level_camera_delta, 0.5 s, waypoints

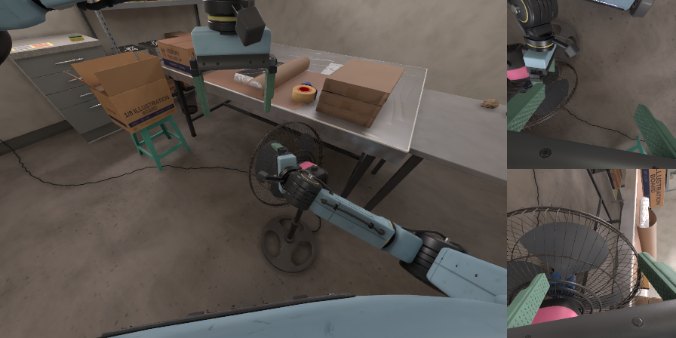R 80 420 426, -19 41 89, -11 -91 39, 110. L -33 161 320, 0 100 0, -99 0 -13, 110. Camera 1196, 0 73 68, 100 0 0

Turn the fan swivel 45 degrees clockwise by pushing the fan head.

R495503506 L501506499498498497460
